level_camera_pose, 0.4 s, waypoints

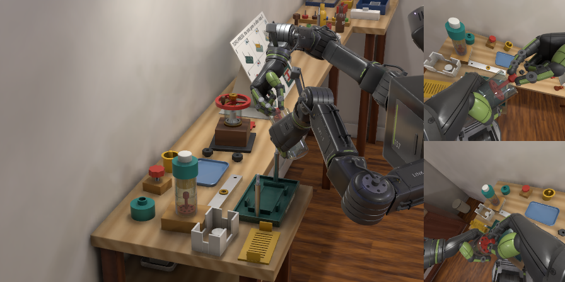R 158 708 1696, 35 55 -76, -88 47 -6, 7, tips 14 33 124, 24 54 125, 6 57 125, -10 43 57, -22 42 51. L 196 781 1664, 30 65 70, 90 -44 2, 10, tips 14 -25 122, 17 -55 122, 5 -45 120, -13 -48 120, -29 -62 109. Base. Camera 978, 0 43 90, 100 1 0
R539677674535555424412547494007t500500500i500500500m500500500r500500500l500500500 L549695666530565570590456502010t500500500i500500500m500500500r500500500l500500500 B500500500

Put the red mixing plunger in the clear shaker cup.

R536674680535555424412547494025t500490499i501514500m500511499r500499502l500499501 L549695666530565570590456502000t500466489i502517494m499500500r500502499l501503500
